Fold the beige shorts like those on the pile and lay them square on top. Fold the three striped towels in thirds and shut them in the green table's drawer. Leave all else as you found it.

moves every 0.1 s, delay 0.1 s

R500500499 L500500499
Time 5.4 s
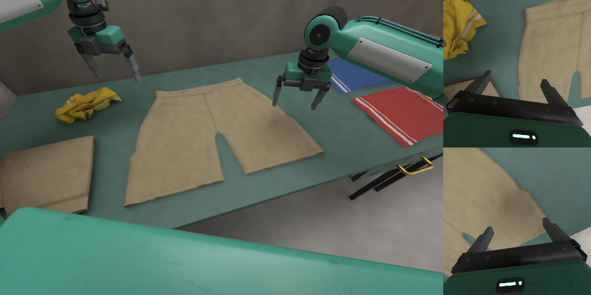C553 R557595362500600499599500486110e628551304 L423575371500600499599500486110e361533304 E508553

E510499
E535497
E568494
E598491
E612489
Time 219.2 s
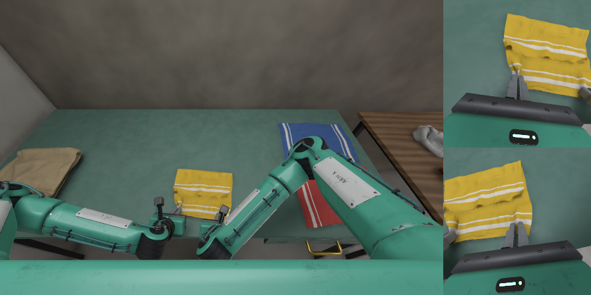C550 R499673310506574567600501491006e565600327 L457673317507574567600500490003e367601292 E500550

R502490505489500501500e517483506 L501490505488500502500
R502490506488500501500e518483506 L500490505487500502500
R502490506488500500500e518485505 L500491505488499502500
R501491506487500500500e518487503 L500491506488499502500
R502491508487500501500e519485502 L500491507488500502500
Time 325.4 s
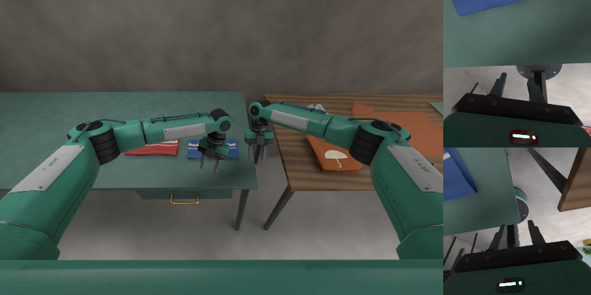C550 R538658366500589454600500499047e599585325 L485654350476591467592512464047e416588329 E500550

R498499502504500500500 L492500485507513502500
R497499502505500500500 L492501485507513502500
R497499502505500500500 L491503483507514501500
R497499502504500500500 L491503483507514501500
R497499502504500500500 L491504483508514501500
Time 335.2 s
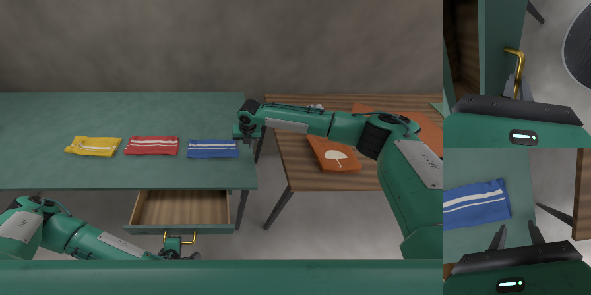C550 R525656381500600509600500499047e601580326 L458698293501583556501556417012e376616288 E500550

L497502479495501502500
L497502483495501502500
L497502486
hold
hold
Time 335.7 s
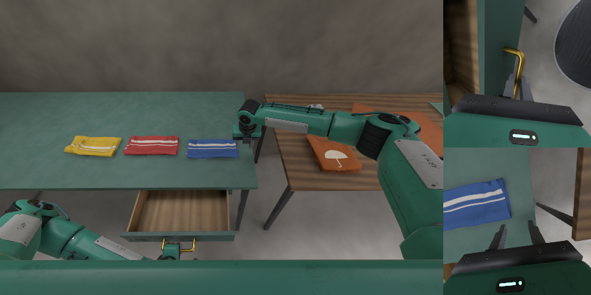C550 R525655381500600509600500499047e600580326 L458697287502585552501552415012e376617286 E500550

hold
L497502492497501502500
L497502490
L497502487497501502500
L497502485496501502500
L498502483495501502500
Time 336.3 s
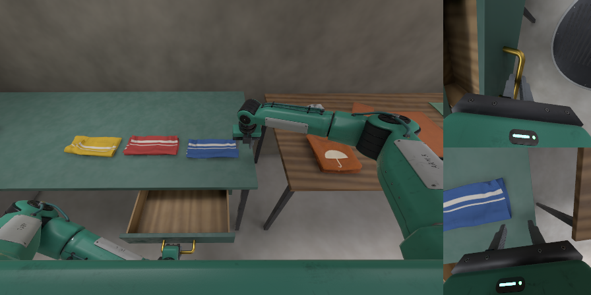C550 R525655381500600509600500499047e601580326 L458697285502586551501551414012e376618286 E500550

L498502482495501502500
L499502481495501502500
L499502480494501503500e503502501
L499502480494501502500e504502501
L499502481495501502500
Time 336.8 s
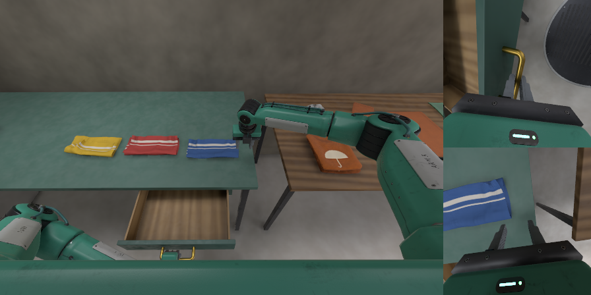C550 R525655381500600509600500499047e601580326 L458698278501589545501545411012e376619284 E500550

L499502481495501502500
L499502481494501502500
L499502481494502502500
L500502480495502502500
L500503480495501502500
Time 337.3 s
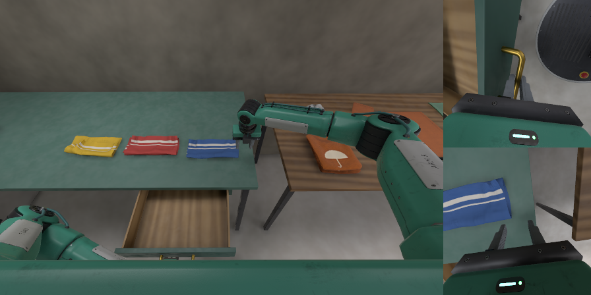C550 R525656381500600509600500499047e601580326 L458698272501592539501539408012e376620283 E500550

L500503480495501502500
L500503482495502501500
L500503484495502501500
L499503487
L499503489
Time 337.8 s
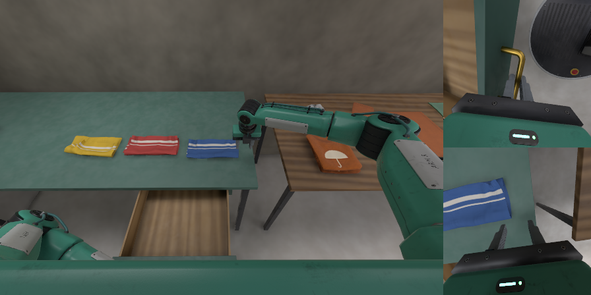C550 R525656381500600509600500499047e601580326 L459698265501594534501534406012e376621281 E500550

L499503491497502502500e503501504
Le503500505
hold
hold
L499503496498502502508
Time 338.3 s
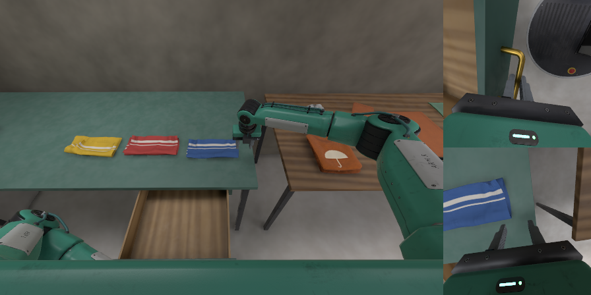C550 R525655381500600509600500499047e601580326 L458698264501594533501533406012e376622281 E500550

L500503497498502502516
L500503498499501501500
L500498499501500500500
L500484494506500500500
L500469489511500500500e494510475
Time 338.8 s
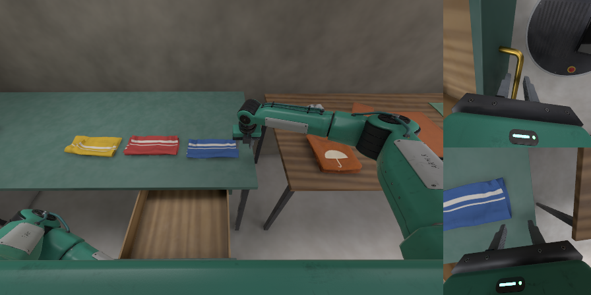C550 R525655381500600509600500499047e601580327 L458698263500595532500532405028e377622281 E500550

L501459493514500500500e489511463
L500457501515499500503e488508467
L500462511512497499500e492503478
R500501500 L499470518508495499506e492501483
R499501501501500500500 L499479525503492498500e494497493
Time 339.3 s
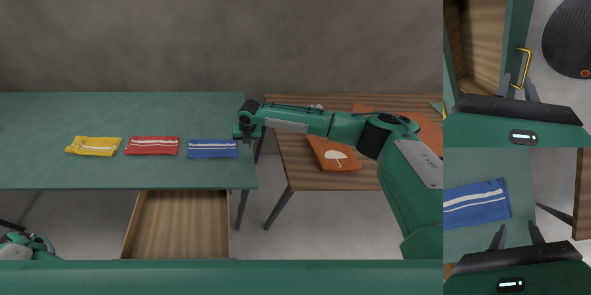C550 R525655381500600509600500499047e601580327 L459678263500586552501552414031e373626268 E500550

R499500501 L500484530500490497500
R499501502501500500500 L500487537498488497500
R498502503501500500503 L500490542497488497505
R498501503501500500500 L501491543497488497500e500491520
R498501503501500500500 L501492544497488496500e501490520
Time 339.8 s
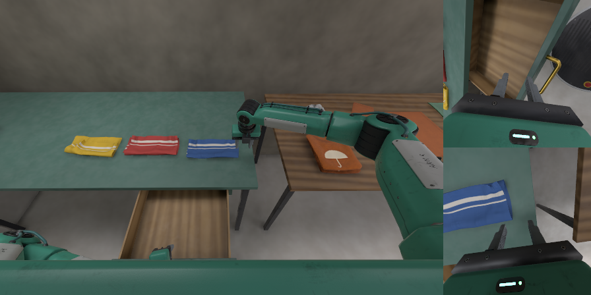C550 R524656382500599511600500499050e600580327 L458669281494586551519551416039e371623270 E500550

R498501503502500500500 L501492543497488496500e501491518
R498501503 L500492542497488496503e502492516
R498501503 L501491540497487495500e503493515
R498501503501500501500 L500491539497486495500
R498501502502500501500 L500491538497486495500
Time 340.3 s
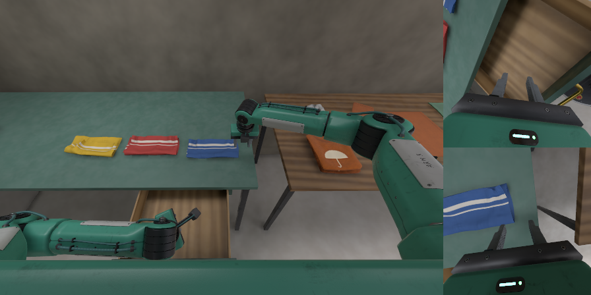C550 R523656385500599512600500499050e598580327 L458664304490590543542543420042e372618279 E500550

R498501502 L501492537497486494500
R498501502501500500500 L501492538497486494500
R498502502501500500500 L501492539496486494504
R498502502 L501492538497486494500
R498502502501500500500 L501493538497487494500e508496515
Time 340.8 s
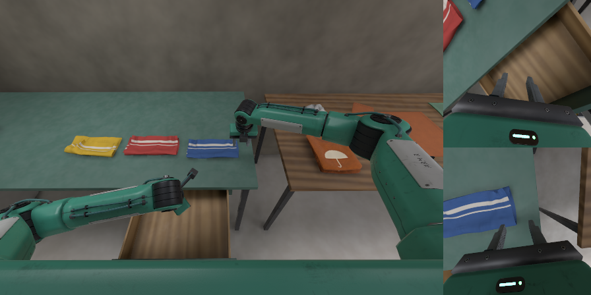C550 R522657386500599515600500499050e597581328 L458660325489593534566532432046e375617286 E500550

R498501503502500500500 L501495538497487495500e510496516
R498501503 L501495538497486495500
R498501503501500500500 L502497538497486494500
R498502503501500500500 L501498539497486494503
R498502503502500500500 L501499539498487494500
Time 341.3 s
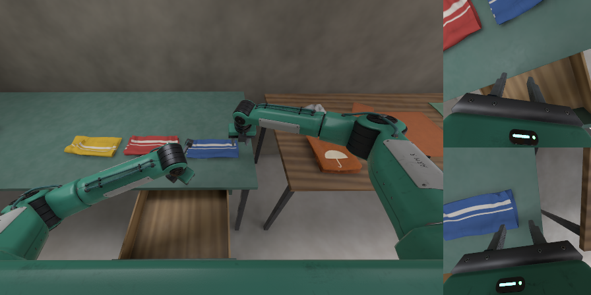C550 R520658388500599517600500499050e595581328 L459657346492596526584520450046e380616293 E500550

R497502503 L502500540500487495500
R497502503501500500500 L502501541500487495500
R497502504501500500500 L502501541500487495500
R497503504 L501502541500487495500
R497503504502500500500 L501502540501487495500
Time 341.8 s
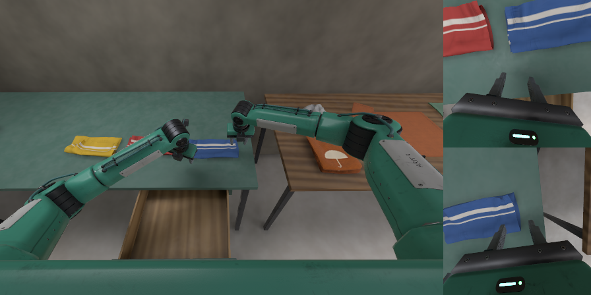C550 R519659390500598519600500499050e593582329 L460657368496598521596510472049e390617300 E500550

R498504505 L502503539501487494500e518496515
R498505504 L502503537501488495500
R498506504501500500500 L502507533501490497500
R498507503 L502511527500493498500
R499506502 L501510518501496499500
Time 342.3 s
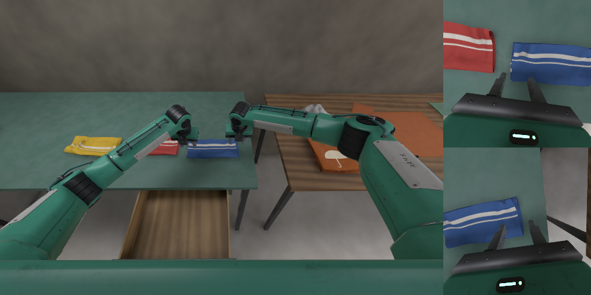C550 R518661393500598521600500499050e591583329 L460660388500598521600502495049e400615308 E500550

R499504501 L500508511501497499500
R500502500 L500505505
hold
hold
hold
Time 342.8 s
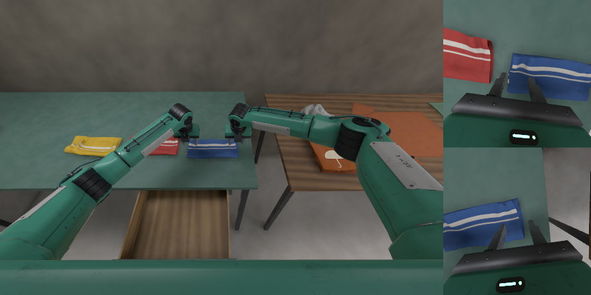C550 R517663394500598521600500499050e590584329 L461663394500598521600500500049e404615310 E500550

R499503500499500500500 L500503500
R497506501499500501500 L500506501499501499500
R496510501499500502500 L500510502498501497500
R496512502498499503503 L499512502498500497500
R496514501498499503500 L499514501498500498500
